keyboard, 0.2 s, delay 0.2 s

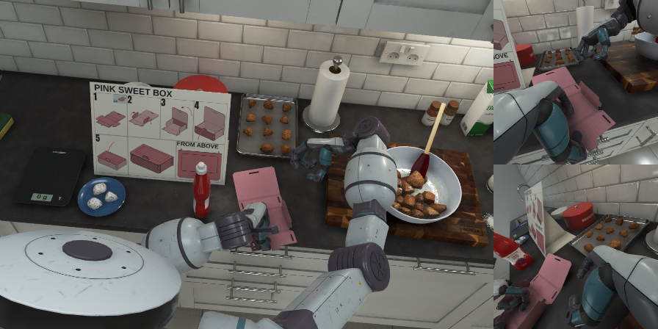R 258 1152 848, -48 67 -57, -59 23 77, 25, tips 24 26 133, 25 89 135, 8 54 93. L 148 1209 663, 41 91 -5, 0 -6 -100, 25, tips 24 -26 134, 25 -89 135, 8 -54 93. Camera 2121, 6 79 61, 100 -7 0

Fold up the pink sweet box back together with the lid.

R> s1 k1 x1 L> z6 index 0 -1 -1
